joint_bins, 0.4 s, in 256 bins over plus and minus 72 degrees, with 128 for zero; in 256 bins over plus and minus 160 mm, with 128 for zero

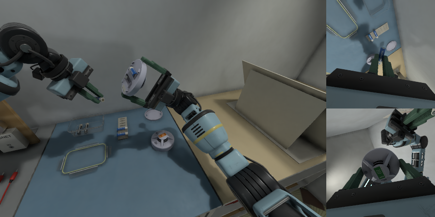R joints 83 -2 -34 64 -29 70 12, 542 76 318, -32 73 61, -26 55 -79, 99. L joints 116 49 -63 99 -92 86 -66, 587 226 230, 35 -33 -88, 82 -34 46, 13. Torso joints 375. Base. Camera 212 1 471, 79 0 -61, 0 -100 0

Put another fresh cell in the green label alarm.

128 128 128 128 128 128 128 206 130 132 139 136 139 123 111 0 128 128 128 128
